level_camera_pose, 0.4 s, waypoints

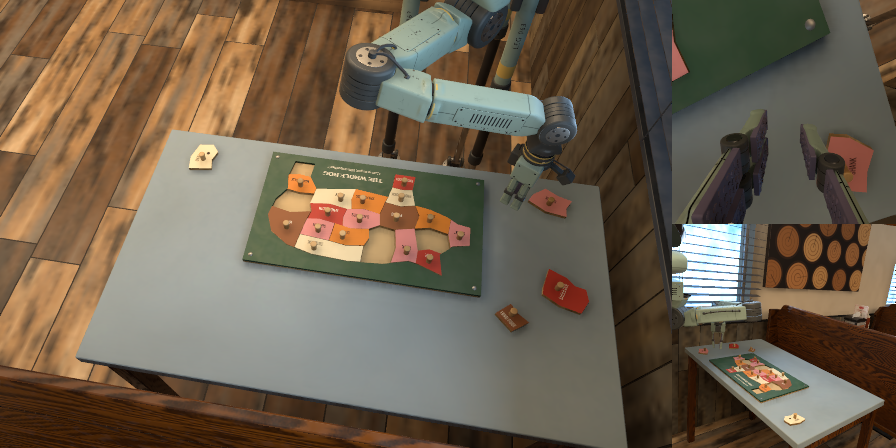R 412 993 673, -1 100 0, 58 0 81, 28. Base. Camera 1069, 0 86 51, 100 0 0
R603748418499600500558500581028 B500500500

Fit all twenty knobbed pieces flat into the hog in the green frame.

R628751423500600500558500581028
